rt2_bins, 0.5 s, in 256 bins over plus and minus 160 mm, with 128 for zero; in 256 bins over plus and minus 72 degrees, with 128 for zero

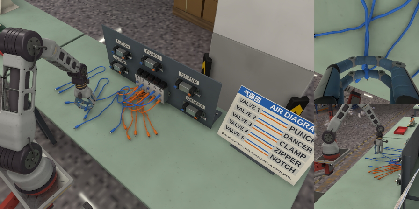R 703 180 55, -8 -6 -100, 57 -82 0, 0, tips 18 -6 130, 18 4 128, -18 11 132, -18 -12 132. Base. Camera 278 -740 1089, 50 45 -74, 65 -76 -2

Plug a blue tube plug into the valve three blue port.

0 100 158 95 128 128 88 255 128 128 128 128 128 128 128 128 128 128 128 128 128 128 128
